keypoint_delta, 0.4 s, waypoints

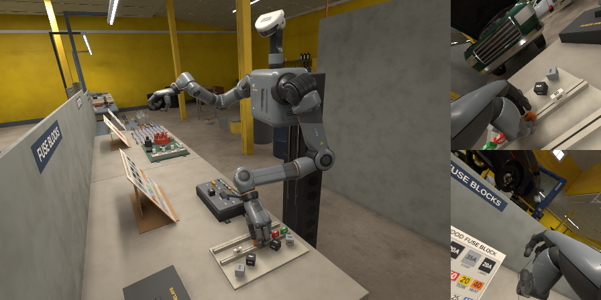R -369 192 1219, -38 92 -12, -88 -40 -25, 13, tips 17 26 108, 26 67 109, 6 44 75, -13 41 67. L 74 577 668, 1 100 -4, -45 4 89, 22, tips 17 -27 124, 25 -65 125, 6 -65 125, -13 -40 67. Base. Camera 626, -2 33 94, 100 6 0

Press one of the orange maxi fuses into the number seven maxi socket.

R500500500504502501496498499t500500500i500500500m500500500r500500500 L500502500504500491495501509t500495500i500505500m500506500r500501500
